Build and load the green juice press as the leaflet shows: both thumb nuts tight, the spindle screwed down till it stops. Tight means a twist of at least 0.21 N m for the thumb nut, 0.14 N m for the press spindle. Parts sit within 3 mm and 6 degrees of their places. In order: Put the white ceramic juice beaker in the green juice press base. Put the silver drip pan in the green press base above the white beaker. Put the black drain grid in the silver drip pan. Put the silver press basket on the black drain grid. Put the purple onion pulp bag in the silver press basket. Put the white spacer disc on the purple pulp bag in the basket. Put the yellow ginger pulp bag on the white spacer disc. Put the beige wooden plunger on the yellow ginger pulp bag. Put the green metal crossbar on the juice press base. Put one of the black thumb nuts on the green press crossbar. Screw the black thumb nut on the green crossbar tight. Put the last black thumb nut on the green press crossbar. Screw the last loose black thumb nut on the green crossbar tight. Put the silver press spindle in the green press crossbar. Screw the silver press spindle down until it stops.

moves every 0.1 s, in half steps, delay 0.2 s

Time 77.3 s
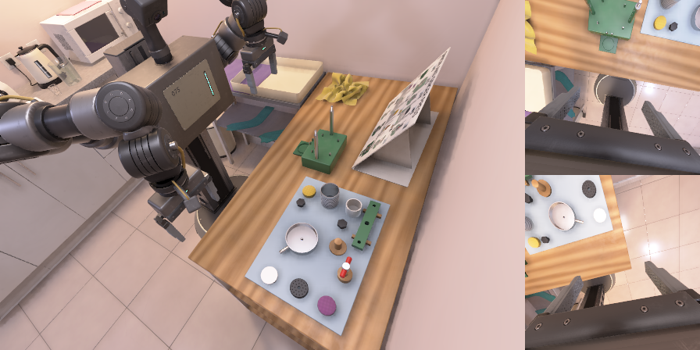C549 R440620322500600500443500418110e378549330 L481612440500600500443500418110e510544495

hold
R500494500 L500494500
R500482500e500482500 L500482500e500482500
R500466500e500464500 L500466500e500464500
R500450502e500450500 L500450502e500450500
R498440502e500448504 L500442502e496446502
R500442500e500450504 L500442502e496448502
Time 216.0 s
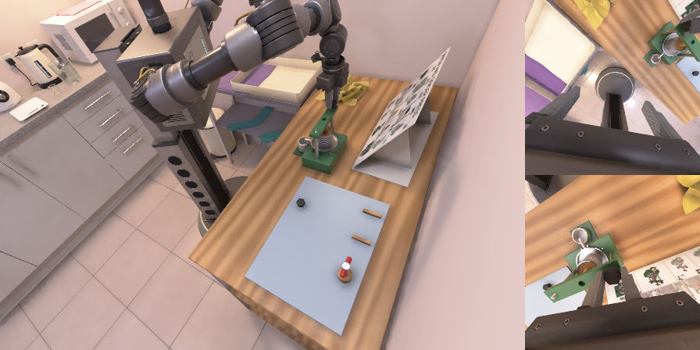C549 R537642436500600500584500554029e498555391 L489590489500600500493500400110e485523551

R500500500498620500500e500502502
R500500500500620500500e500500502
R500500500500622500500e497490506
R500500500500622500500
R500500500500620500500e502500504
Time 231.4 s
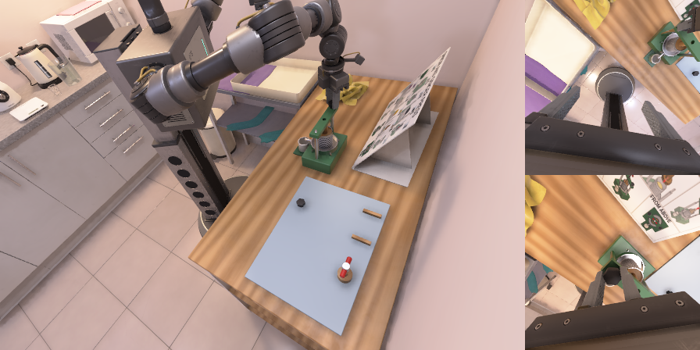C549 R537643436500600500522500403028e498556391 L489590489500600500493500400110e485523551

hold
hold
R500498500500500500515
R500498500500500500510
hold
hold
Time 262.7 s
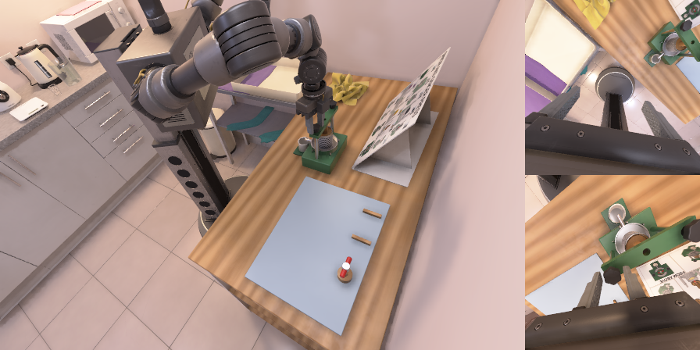C549 R518642408500600500562500578038e486545362 L489590489500600500493500400110e485523551

R500500500500378500500
R500500500500378500500e500498500
R500500500500380500500
R500500500500378500500
R500500500500380500500e500504496
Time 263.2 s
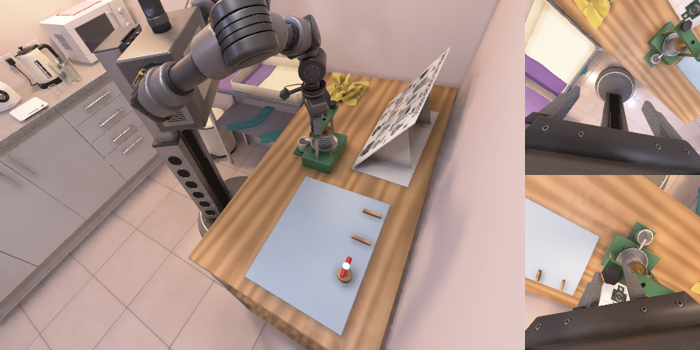C549 R518642408500600500465500594038e485543364 L489590489500600500493500400110e485523551

R498500500500380500500
R500500500500380500500
R500500500500378500500e500500500
R500500500500380500500
R500500500500378500500
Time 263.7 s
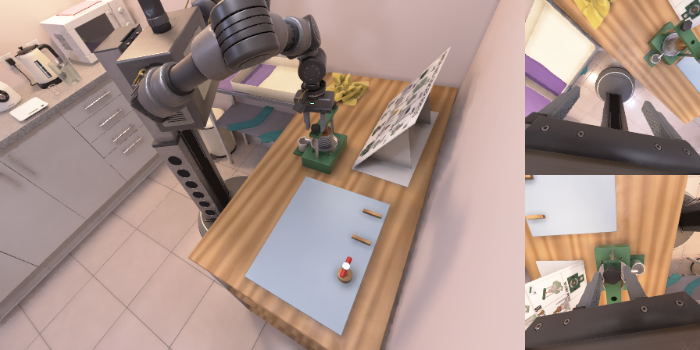C549 R518642408500600500402500519038e485543364 L489590489500600500493500400110e485523551

R500498500500378500500
R498498500500378502500
R500498500500402502500
R500500500500448500500
hold
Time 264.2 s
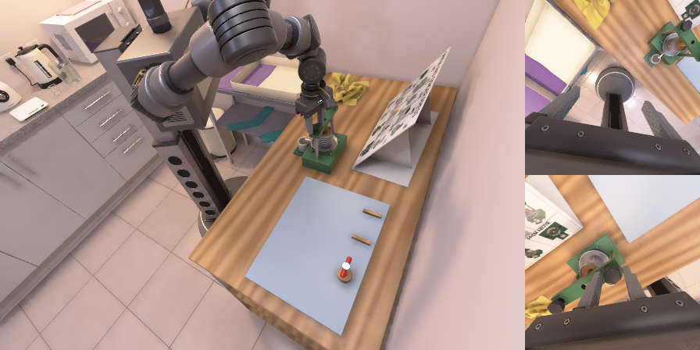C549 R518642408500600500430500429038e485541365 L489590489500600500493500400110e485523551

hold
R500500500500500500482
hold
hold
hold
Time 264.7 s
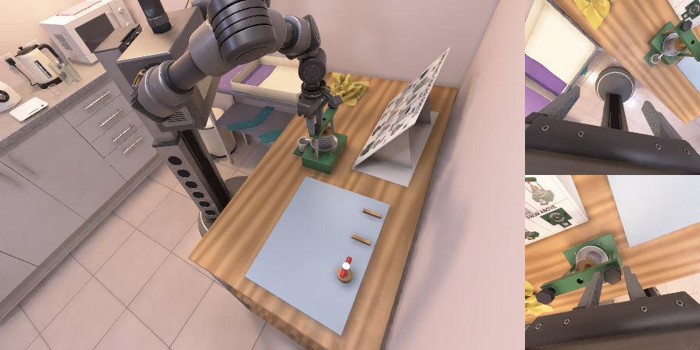C549 R518642408500600500435500424030e484541365 L489590489500600500493500400110e485523551

hold
hold
R500500500500524500500
R500500500500568500500
R500500500500604500500
R500500500500618500500e503514490
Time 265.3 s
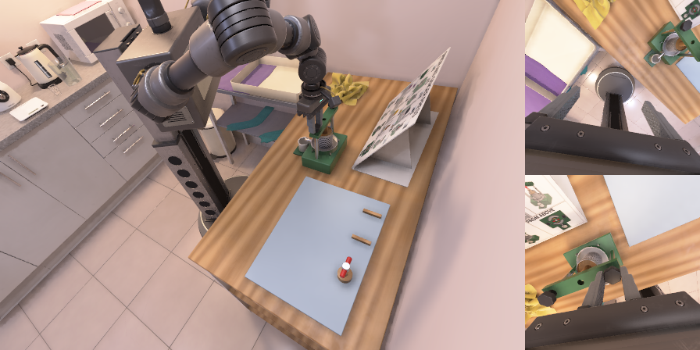C549 R518642408500600500422500437028e485542364 L489590489500600500493500400110e485523551

R500500500500622500500
R500500500500622500500
R500500500500622500500
R498500500500620500500e503512492
R498500500500622500500
